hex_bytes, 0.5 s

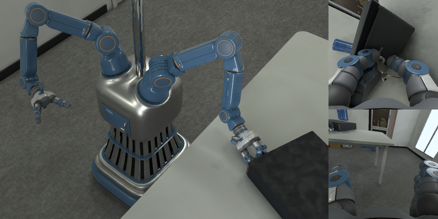R -499 1461 1329, 61 7 -79, -78 -9 -61, 115, tips 0 -72 116, 15 70 117, -15 70 117. L 372 1517 1118, 46 29 -84, -56 83 -2, 11, tips 0 18 115, 15 -14 116, -15 -18 117. Camera 1561, -1 74 67, 100 1 0

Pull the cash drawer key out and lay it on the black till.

800800800800800800000800800800800800800800800800803807800800800800FFF8007667E77FF8AB7D680286F7F3
